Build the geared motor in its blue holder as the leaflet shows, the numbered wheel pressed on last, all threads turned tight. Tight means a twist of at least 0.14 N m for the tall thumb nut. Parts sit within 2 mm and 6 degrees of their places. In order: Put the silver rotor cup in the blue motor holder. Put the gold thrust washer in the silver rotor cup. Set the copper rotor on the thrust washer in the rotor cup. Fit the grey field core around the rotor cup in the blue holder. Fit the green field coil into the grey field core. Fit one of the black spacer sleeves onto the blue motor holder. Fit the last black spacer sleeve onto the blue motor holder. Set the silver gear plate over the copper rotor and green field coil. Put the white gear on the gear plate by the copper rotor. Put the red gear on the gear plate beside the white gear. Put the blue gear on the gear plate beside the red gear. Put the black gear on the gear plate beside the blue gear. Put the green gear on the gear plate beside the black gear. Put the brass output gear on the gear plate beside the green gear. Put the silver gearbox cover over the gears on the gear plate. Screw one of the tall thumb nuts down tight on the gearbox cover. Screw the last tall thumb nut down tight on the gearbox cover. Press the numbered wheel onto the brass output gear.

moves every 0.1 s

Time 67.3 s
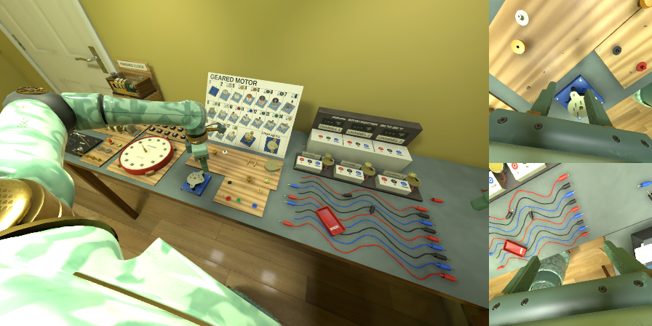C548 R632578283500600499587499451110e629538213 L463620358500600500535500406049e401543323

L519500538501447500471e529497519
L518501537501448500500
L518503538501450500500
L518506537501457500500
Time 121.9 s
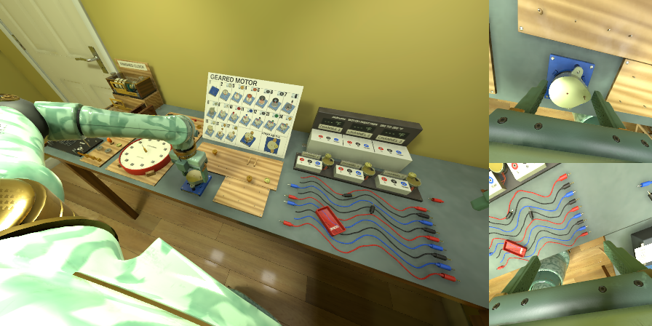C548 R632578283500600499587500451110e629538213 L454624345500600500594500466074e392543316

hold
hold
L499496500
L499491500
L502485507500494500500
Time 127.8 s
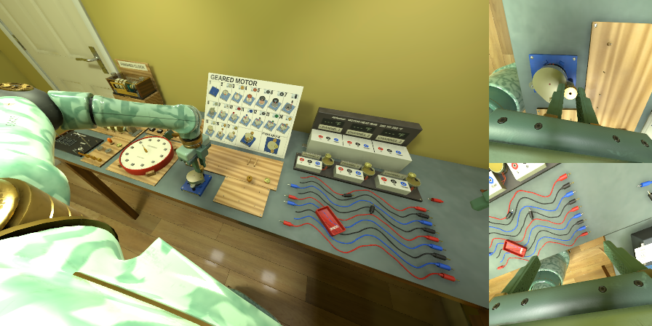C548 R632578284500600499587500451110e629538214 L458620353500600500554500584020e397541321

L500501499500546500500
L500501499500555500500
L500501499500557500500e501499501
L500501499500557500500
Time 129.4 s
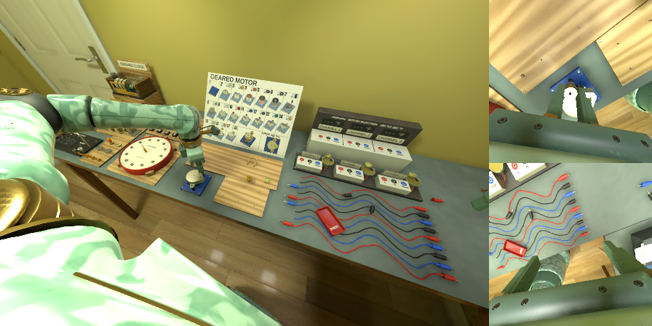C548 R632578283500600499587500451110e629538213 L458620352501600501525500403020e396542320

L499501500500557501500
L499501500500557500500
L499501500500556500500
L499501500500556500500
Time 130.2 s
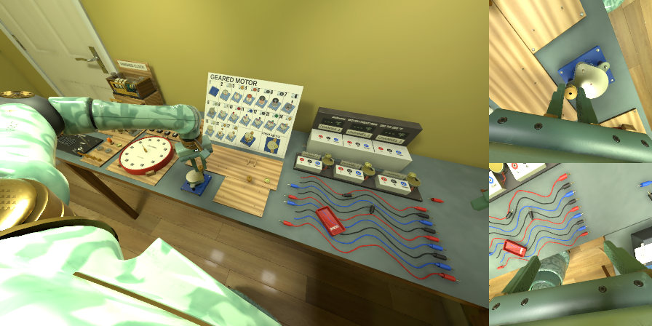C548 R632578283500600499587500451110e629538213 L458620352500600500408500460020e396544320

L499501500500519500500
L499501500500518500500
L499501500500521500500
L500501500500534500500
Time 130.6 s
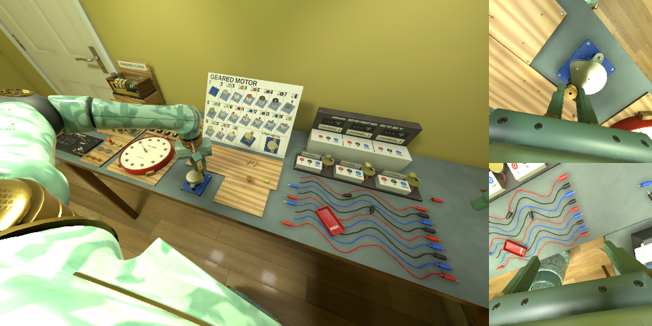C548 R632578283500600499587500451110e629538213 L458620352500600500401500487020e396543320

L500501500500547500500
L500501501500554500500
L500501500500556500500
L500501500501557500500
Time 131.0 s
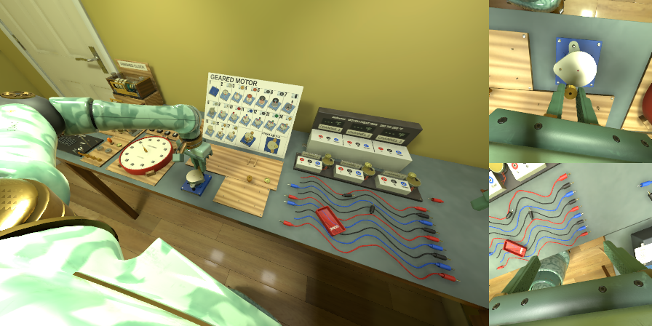C548 R632578283500600499587500451110e629538214 L458620352500600500417500556020e396544320

L500500500500554500500
L500500500500540500500
L500501500500520500510
L500500500500488500508e499496500
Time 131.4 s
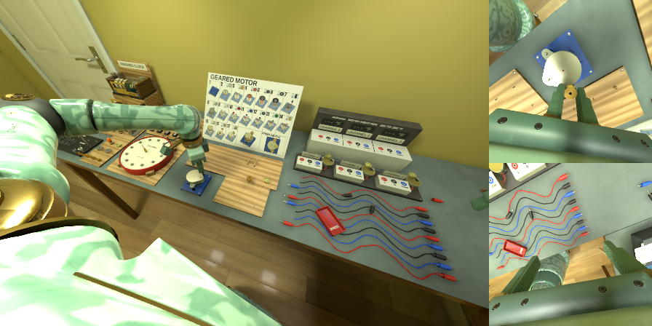C548 R632578283500600499587500451110e629538213 L458620352500600500460500592020e396545320

L500500500500460500500
L500500500500445500500
L500500499500442500500
L500499500501443500500
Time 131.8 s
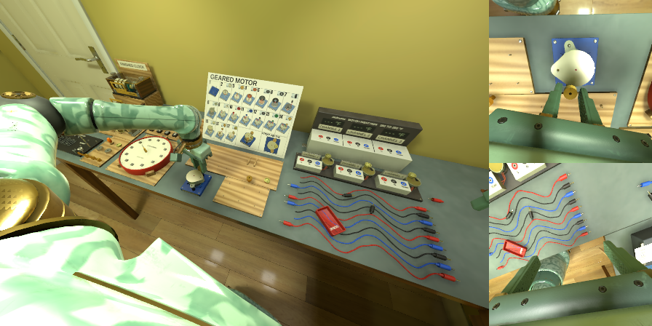C548 R632578283500600499587500451110e629538213 L458620352500600500412500547028e396544320

L500499500501443500500
L500500500500443500500
L500500499500443500500e501497501
L500500499500443500500
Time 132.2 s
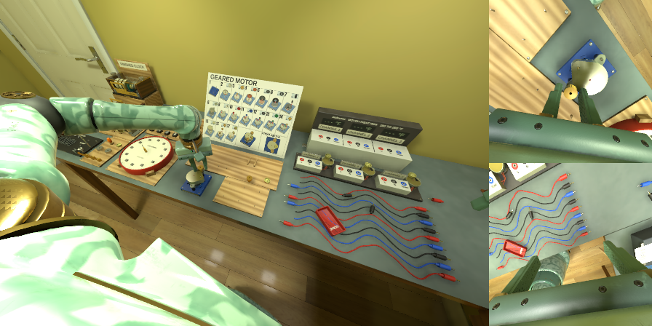C548 R632578283500600499587500451110e629538213 L458621352500600500405500467028e397544320

L500499500500443500500
L499500500500442500500
L500499500500442500500
L500499499500443500500e501497501
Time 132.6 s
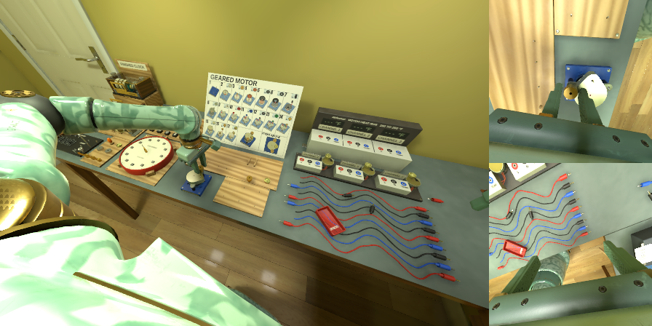C548 R632578283500600499587500451110e629538213 L458621353500600500460500408028e397544320

L500499500500443500500
L500500500500442500500
L500500499500442500500
L500500499500443500500
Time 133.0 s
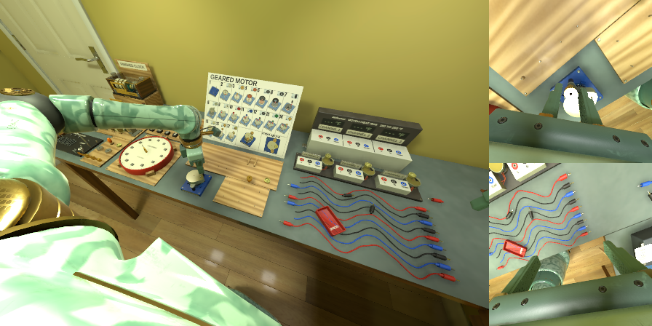C548 R632578283500600499587500451110e629538213 L458621353500600501540500408028e397543320

L499500499500443500500e501496501
L499500500500443500500
L500499500500442500500
L500499500500442500500
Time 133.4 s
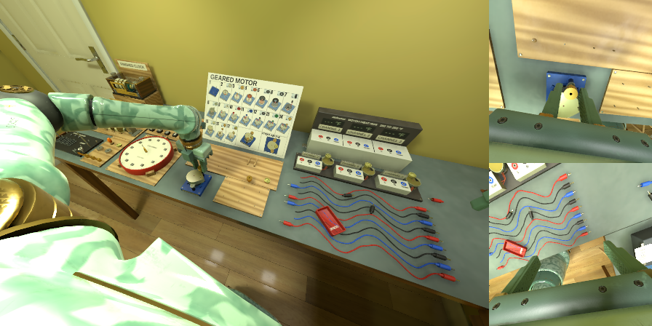C548 R632578283500600499587500451110e629538213 L458621353500600500594500466028e397542321

L500499500500443500500
L500500499500443500500
L500500499500443500500
L500499499500443500500e501496501
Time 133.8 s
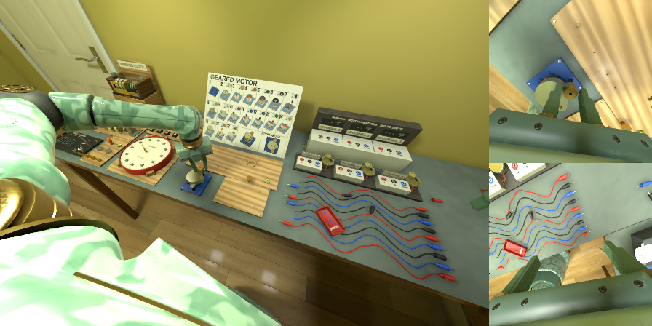C548 R632578283500600499587500451110e629538213 L458621352500600500589500546028e397542321

L500499500500445500500
L500500500501459500500
L500500500501476500500
L500500499500490500500
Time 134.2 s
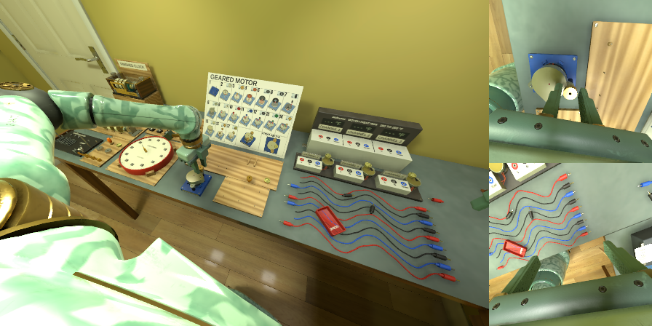C548 R632578283500600499587500451110e629538213 L458621353500600501548499588028e397540321

hold
hold
hold
L499499500500523500471
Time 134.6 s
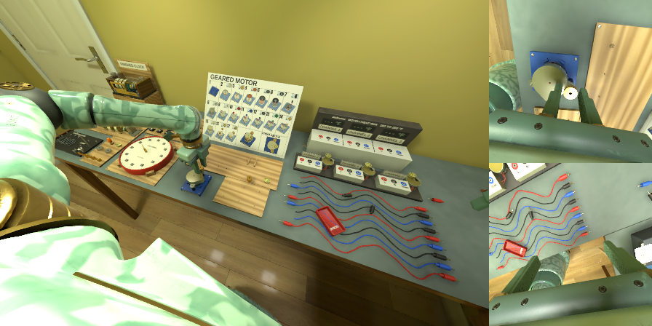C548 R632578283500600499587500451110e629538213 L458621352500600500548500588028e398540321

L499499500500545500500
L500500500500556500500
L500500500500557500500
L500500500500558500500e500499500
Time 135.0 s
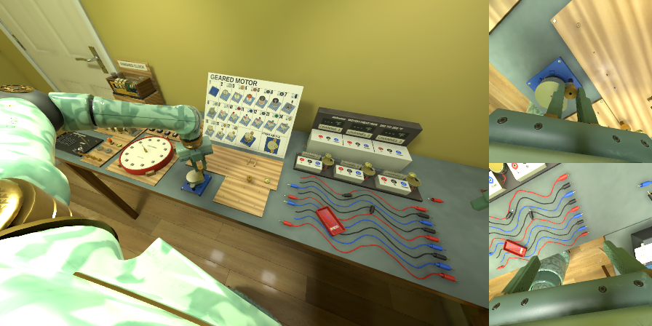C548 R632578283500600499587500451110e629538213 L458621353500600501596500527020e397542321

L500500500500558500500
L500500500500558500500
L500500500500557500500
L500500500500557500500
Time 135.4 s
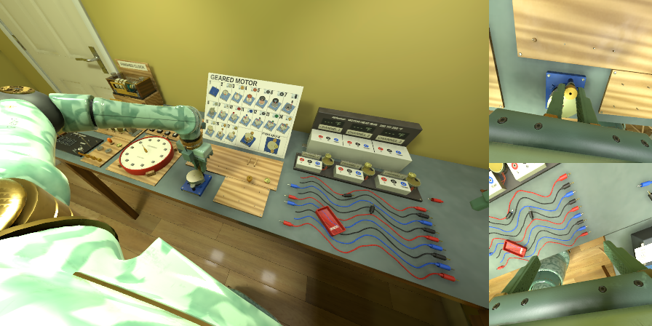C548 R632578283500600499587500451110e629538213 L458621353500600501586501448020e397542321

L500500500500558500500
L500500500500558500500
L500500500500558500500e501499501
L500500500500557500500
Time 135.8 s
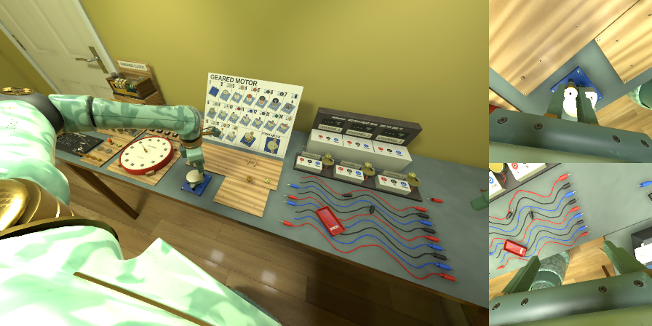C548 R632578283500600499587500451110e629538213 L458620353500600501520501402020e397542321

L500500500500557500500
L500500500500557500500
L500500500500558500500
L500500500500558500500
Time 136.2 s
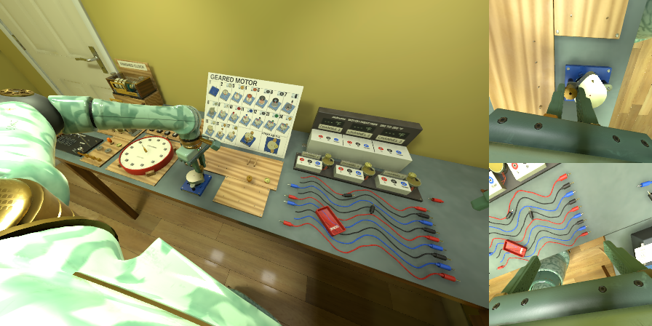C548 R632578283500600499587500451110e629538213 L458620352500600501442501419020e397543320

L500500500500557500500
L500500500500557500500
L500500500500558500500e501498501
L500500500500558500500
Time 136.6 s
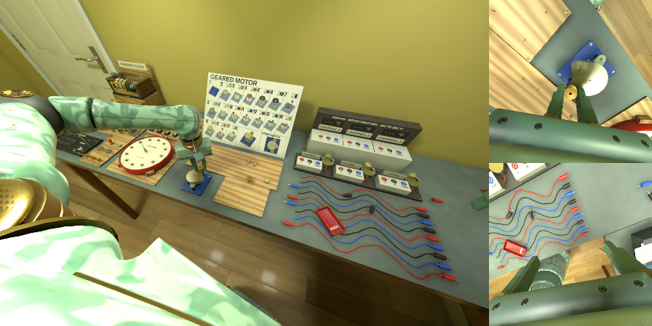C548 R632578283500600499587500451110e629538213 L458621352500600500401501487020e396544320

L500499500500557500500
L500499500500557500500
L500499500501558500500
L500499500501558500500
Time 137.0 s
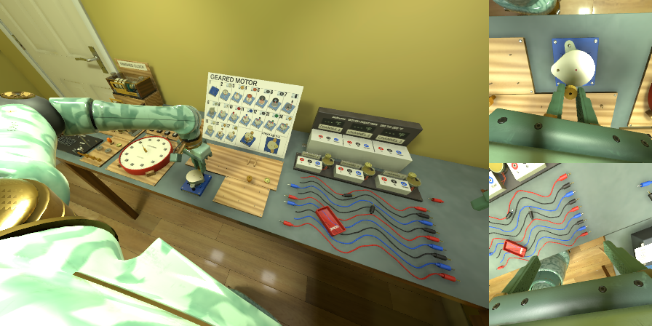C548 R632578283500600499587500451110e629538213 L458621352500600500423500564020e396544320

L500499500500555500500
L500499500500540500500
L500499500500520500510
L500499500500488500508
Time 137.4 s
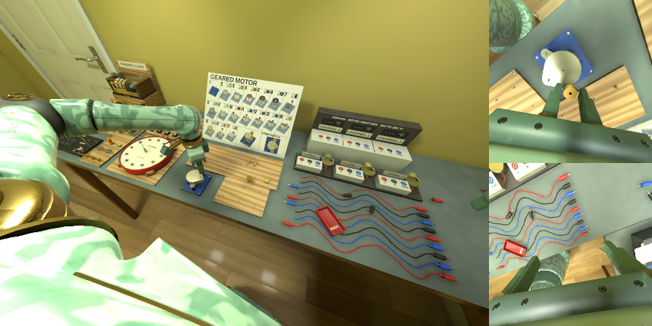C548 R632578283500600499587500451110e629538213 L458620352500600500459500591030e396545320

L500500500500460500500e501497501
L500500499500446500500
L500500499500443500500
L499500499500442500500
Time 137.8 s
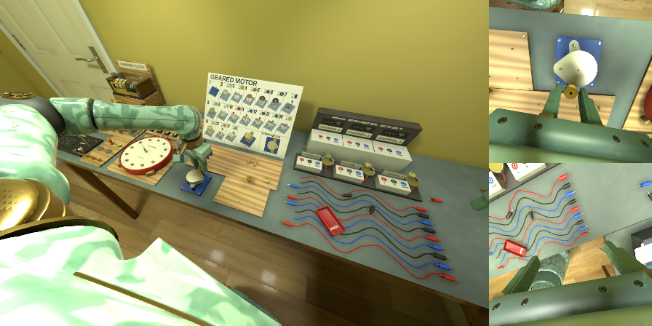C548 R632578283500600499587500451110e629538213 L458621353500600500408500538028e396544320

L499500500500442500500
L500499500500442500500
L500499499500443500500e502495502
L500499499500443500500
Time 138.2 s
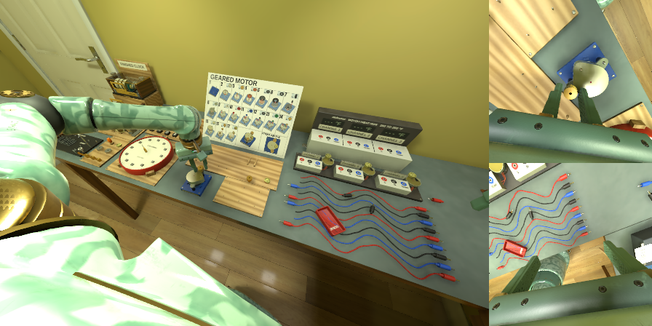C548 R632578283500600499587500451110e629538213 L458620352500600501409501458028e396543320

L500499500500443500500
L500500500500442500500
L500500500500442500500
L500500499500443500500
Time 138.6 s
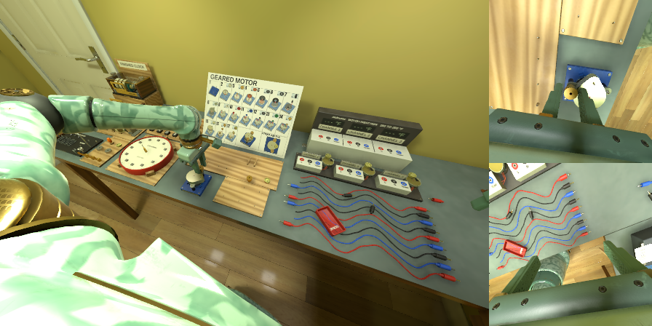C548 R632578283500600499587500451110e629538213 L458621353500600501469501405028e397543320

L500499499500443500500
L499499500500442500500
L499499500500442500500e501496501
L500500500500443500500
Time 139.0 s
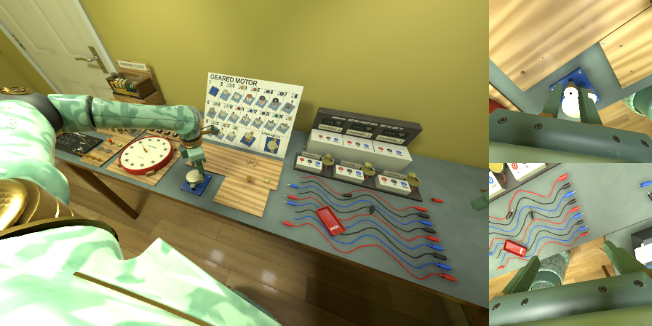C548 R632578283500600499587500451110e629538213 L458620353500600501549501413028e397542320

L501500500500443500500
L500500499500443500500
L499500499500443499500
L499499499500442499500
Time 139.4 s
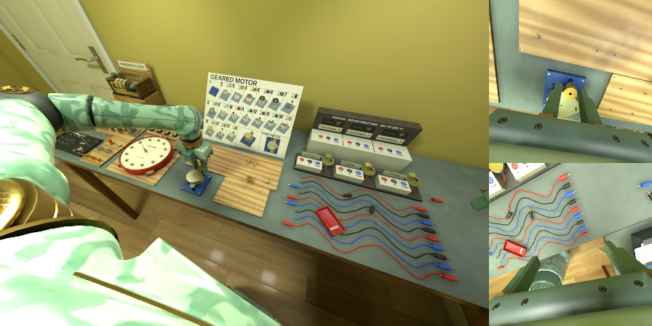C548 R632578283500600499587500451110e629538213 L458621352500600501597500476028e397542321

L500499500500442500500
L500499500500443500500e502495502
L500500500500443500500
L500499499500443500500
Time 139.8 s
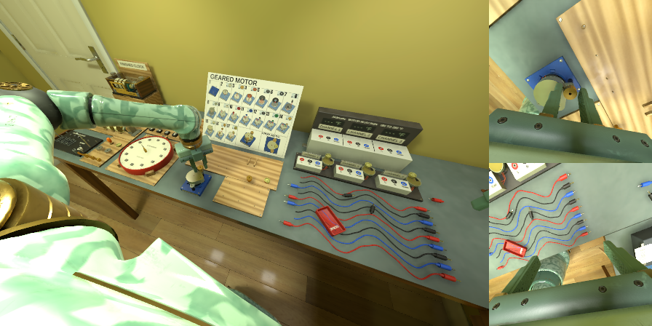C548 R632578283500600499587500451110e629538213 L458620352500600501584500555028e397540321

L500500499500446500500
L500500500500459499500
L500500500500476499500
L500500500500489500500
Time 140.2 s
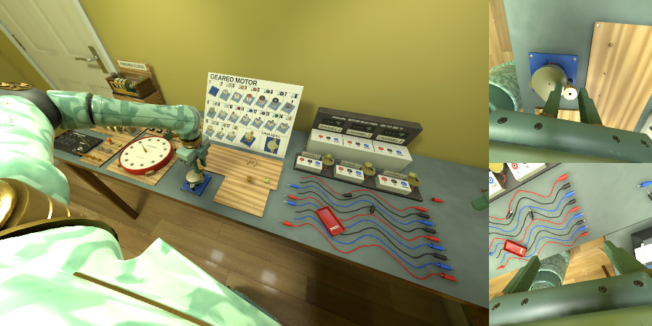C548 R632578283500600499587500451110e629538213 L458620352500600500547499588028e397540321

hold
hold
L499499499
L499499499500504500471
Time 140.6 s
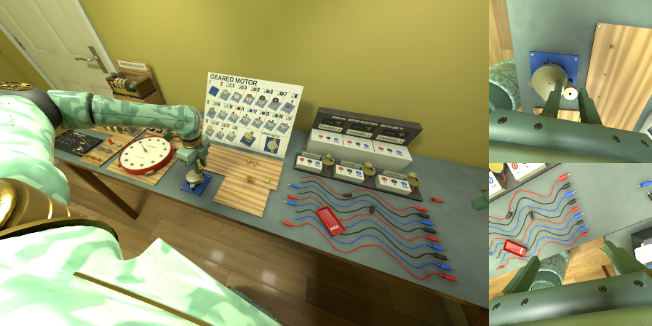C548 R632578283500600499587500451110e629538213 L458620352500600500546500589026e397540321

L500499500500523500500
L500500500500544500500
L500500500500555500500
L500499500500558500500e500499500
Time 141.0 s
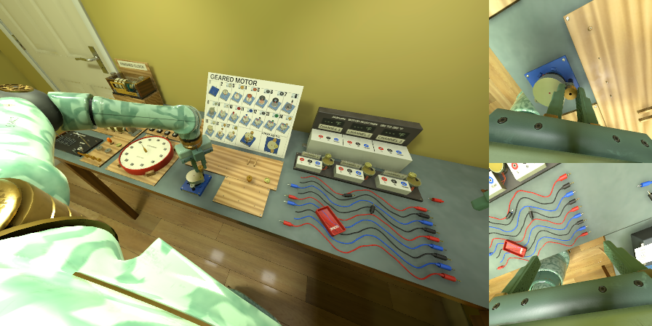C548 R632578283500600499587500451110e629538213 L458620352500600500589500546020e397541321

L500499500500558500500
L500499500500557500500
L500499500500557500500
L500499500500557500500
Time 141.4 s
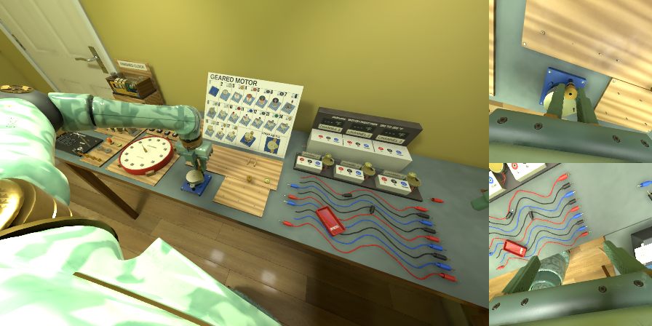C548 R632578283500600499587500451110e629538213 L458621352500600501594500466020e397542321

L500499500500557500500
L500499500500555500500
L500499500500543500500
L500499500500528500500e501496501
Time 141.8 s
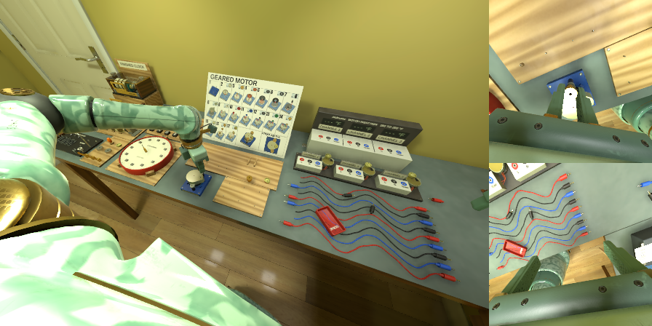C548 R632578283500600499587500451110e629538213 L458621352500600501552500414020e397543320

L500499500500521500500
L500499500500519500500
L500499500500519500500
L500499500500521500500
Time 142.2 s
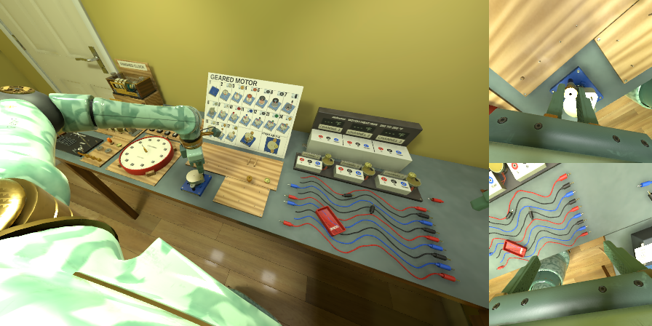C548 R632578283500600499587500451110e629538213 L458621352500600501526501403020e397542321

L500499500500534500500
L500499500500548500500
L500499500500555500500
L500499500500557500500
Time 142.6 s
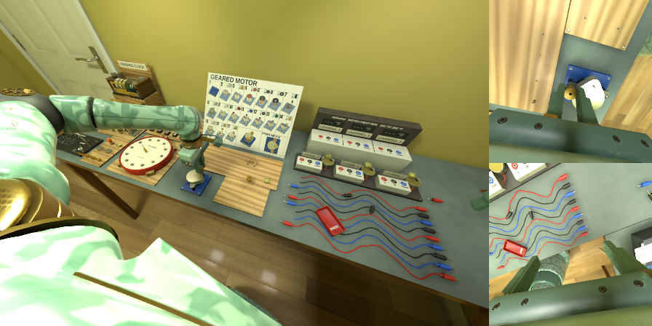C548 R632578283500600499587500451110e629538213 L458621352500600501460501408020e397543321

L500499500500558500500
L500499500500558500500
L500499500500557500500
L500499500500557500500e501498501
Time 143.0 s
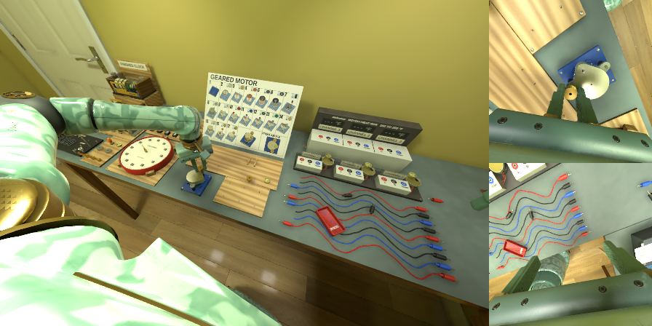C548 R632578283500600499587500451110e629538213 L458621352500600501406500467020e397544320

L500499500500557500500
L500499500500558500500
L500499500500558500500
L500499500500558500500
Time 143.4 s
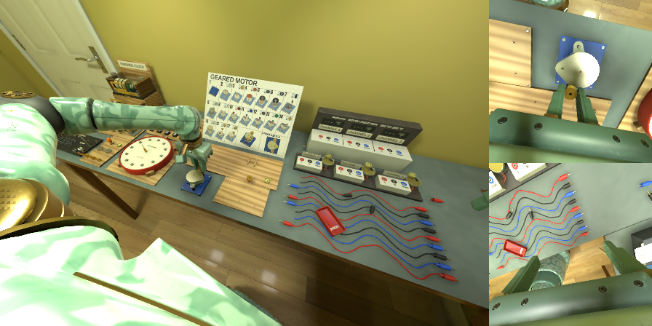C548 R632578283500600499587500451110e629538213 L458621352500600500412500547020e397544320

L500499500500557500500
L500499500500555500500
L500499500500540500500
L500499500500520500510
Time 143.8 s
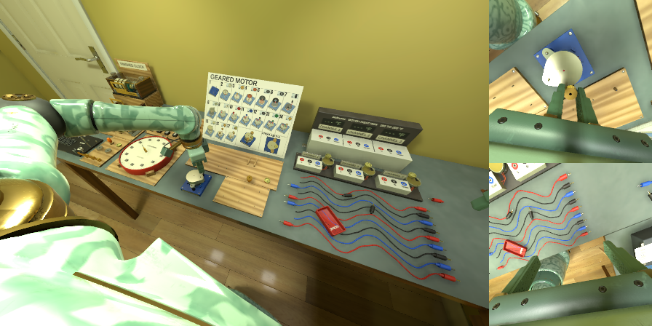C548 R632578283500600499587500451110e629538213 L458621352500600500459500591020e396545320

L500499500500488500509
L500499500500460500500e501496501
L500499500500445500500
L500499500500442500500
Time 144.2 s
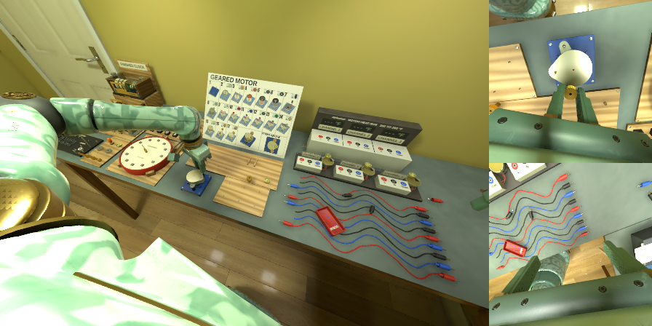C548 R632578283500600499587500451110e629538213 L458621352500600500417500556020e396544320

L500499500500442500500
L500499500500443500500
L500500499500443500500
L500500499500443500500
